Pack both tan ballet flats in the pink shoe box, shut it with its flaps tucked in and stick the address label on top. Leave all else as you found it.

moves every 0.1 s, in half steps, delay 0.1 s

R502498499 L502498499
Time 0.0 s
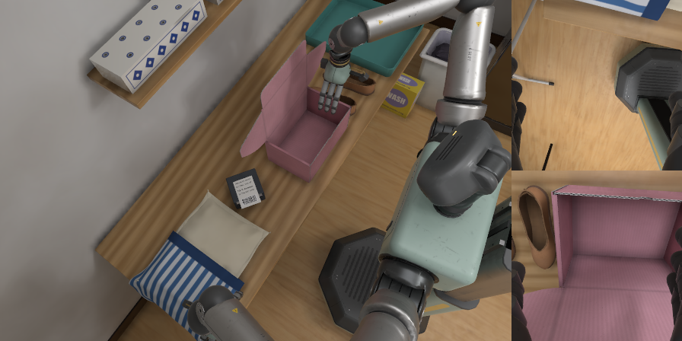C564 R540745437500600499454499411126t500425645i523574647m500574647r477574647e615655434 L451759260501600500546499589126t500576645i523426647m500426647r477426647e509658219

R503494501 L502494499
R503480501e497482499 L502480499e497482502
R502464499e496464501 L503462501e497464502
R502452499e497454499 L503450501e499454503
R504450499e498454497 L504448499e501454504
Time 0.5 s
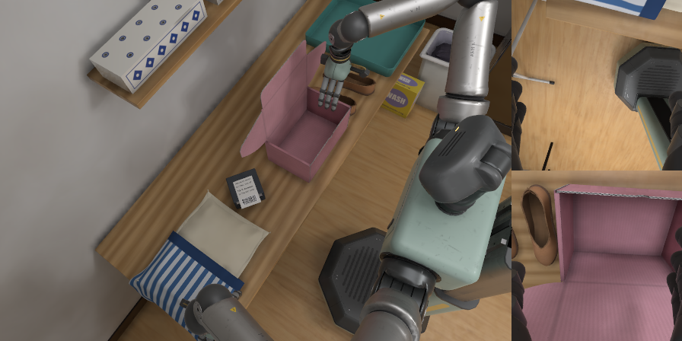C564 R540738437500600499454499411126t500425645i523574647m500574647r477574647e615649433 L451752260501600500546499589126t500576645i523426647m500426647r477426647e510652219

R503452501e498456497 L502452499e501456504
R502460499e496462501 L502460499e498462504
R502462499e497462502 L502462499e497462502
R502472499e494464506 L503472501e491466501
Re494480506 Le491482501
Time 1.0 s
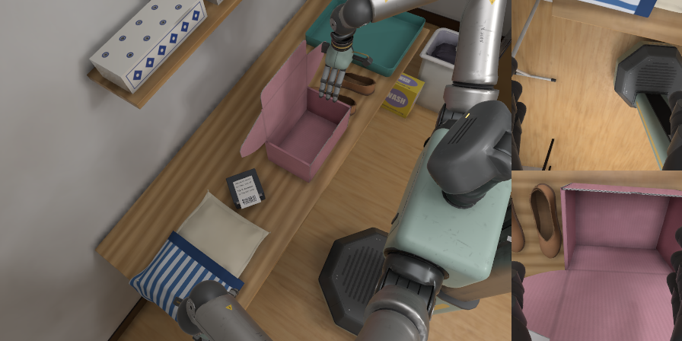C564 R540727437500600499454499411126t500425645i523574647m500574647r477574647e615638434 L451741260501600500546499589126t500576645i523426647m500426647r477426647e510641219

hold
hold
R503496501
hold
B500499500
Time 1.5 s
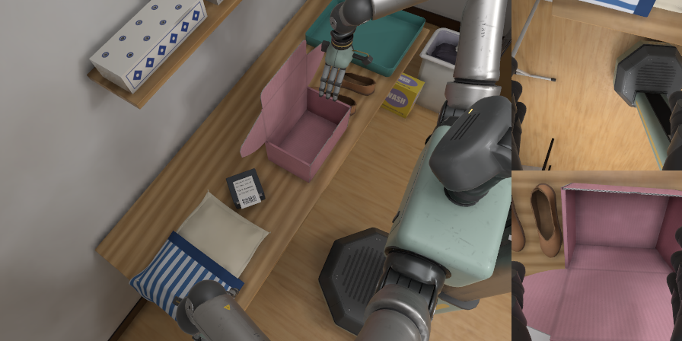C564 R540727437500600499454499411126t500425645i523574647m500574647r477574647e615637434 L451741260501600500546499589126t500576645i523426647m500426647r477426647e509640219

B497492497
B493480492
B489466486
B486455482
L511490510 B483447479
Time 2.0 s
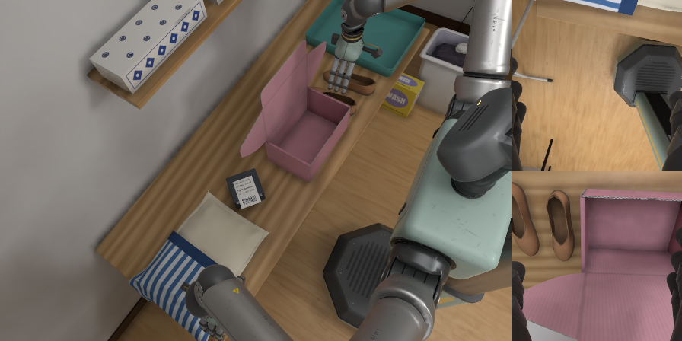C564 R555727448500600500450500413126t500425645i523574647m500574647r477574647e630638443 L459742274501600501549499587126t500576645i523426647m500426647r477426647e516640232

B481443477
B481445477
B482449479
B484455481
B488465485
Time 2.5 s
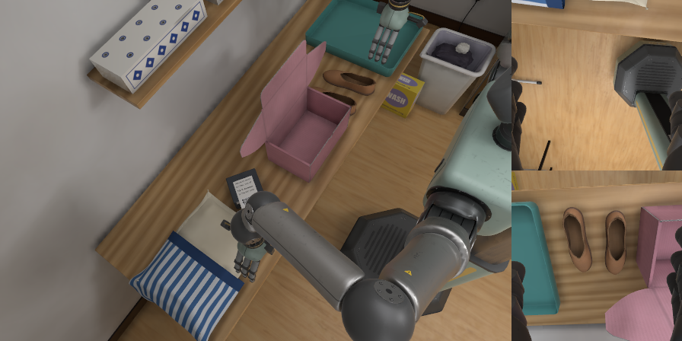C564 R590727474499600499443499418126t500425645i523574647m500574647r477574647e664637461 L480741308501600500556499583126t500576645i523426647m500426647r477426647e533640260

B493476490
B497488495
hold
hold
hold
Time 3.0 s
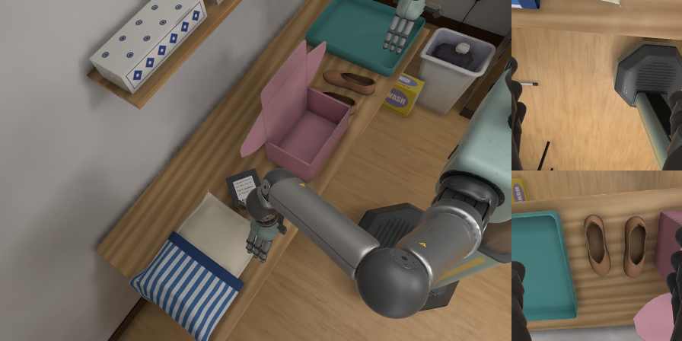C564 R597727478500600499442499419126t500425645i523574647m500574647r477574647e671637464 L484741315501600500558499582126t500576645i523426647m500426647r477426647e536641266

hold
hold
hold
hold
hold
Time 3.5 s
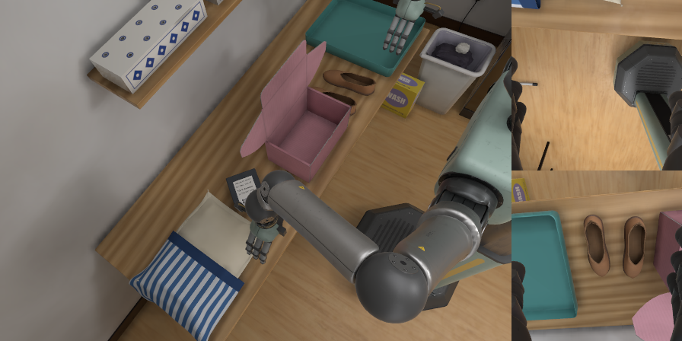C564 R598727479500600499442499419126t500425645i523574647m500574647r477574647e671637464 L485741315501600500558499582126t500576645i523426647m500426647r477426647e536640266

hold
L502496499t500499500i500501500m500501500r500501500
L503492498t500495500i500505500m500505500r500505500
Lt500492500i500508500m500508500r500508500
Lt500490500i500510500m500510500r500510500
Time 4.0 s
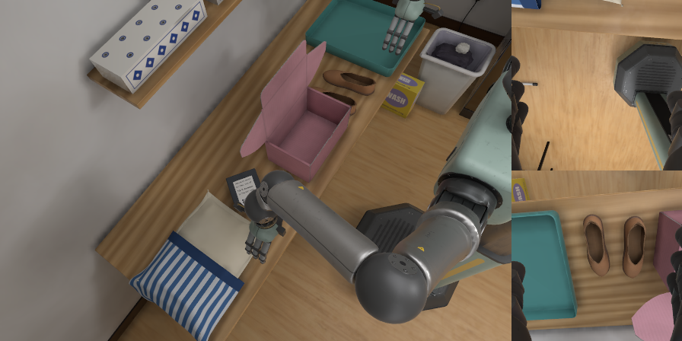C564 R598727478500600499442499419126t500425645i523574647m500574647r477574647e671637464 L484740315501600500558499582122t500571645i523431647m500431647r477431647e537640266

Lt500490500i500510500m500510500r500510500
Lt500491500i500510500m500510500r500510500
Lt500493500i500511500m500511500r500511500
L503498501t500494500i500511500m500511500r500511500
Lt500494500i500511500m500511500r500511500
